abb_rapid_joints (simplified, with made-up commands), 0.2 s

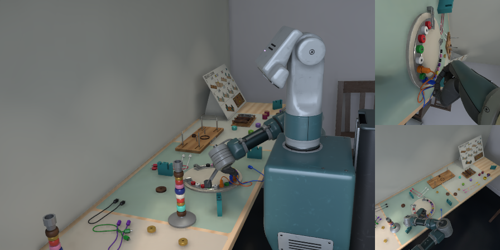R joints 51 90 -77 122 24 -98 60, 342 -526 48, -43 -61 -67, 81 -58 1, 0, tips 17 38 106, 19 49 108, 7 45 63, -10 43 55, -22 42 50. Torso joints 623. Base. Camera -5 764 699, 36 -88 -32, -93 -36 -6
MoveAbsJ [51.5,89.8,-77.3,121.8,24.4,-97.6,60.5], v10, fine, tool0;
g_MoveTo 0.0;
Set_thumb [17.1,38.5,106.5];
Set_index [19.5,49.0,108.0];
Set_middle [6.7,44.8,62.6];
Set_ring [-9.9,42.8,55.4];
Set_little [-22.0,42.1,50.2];
Set_torso [622.9];
Set_base [0.0,0.0,0.0];

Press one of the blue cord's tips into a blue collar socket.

MoveAbsJ [50.9,89.6,-77.8,121.3,23.9,-96.8,61.2], v30, fine, tool0;
Set_thumb [20.1,54.5,96.5];
Set_index [23.5,34.0,96.0];
Set_middle [6.6,44.8,62.7];
Set_ring [-10.0,42.8,55.2];
Set_little [-21.6,42.1,50.3];
